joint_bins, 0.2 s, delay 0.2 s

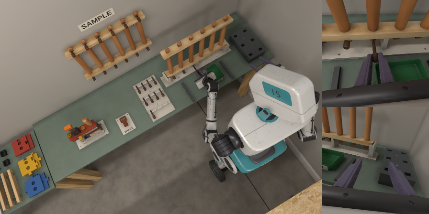R joints -34 2 24 137 55 -39 -41, 421 -297 134, 95 17 -26, 17 -98 0, 70. L joints 17 -3 -30 102 -14 -72 35, 585 44 77, 76 -9 -64, 0 -99 15, 16. Torso joints 386. Base. Camera -54 480 1631, 33 -6 -94, -48 -87 -12

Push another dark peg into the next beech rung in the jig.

128 128 128 128 128 128 128 139 133 127 130 120 130 131 127 0 128 128 128 128
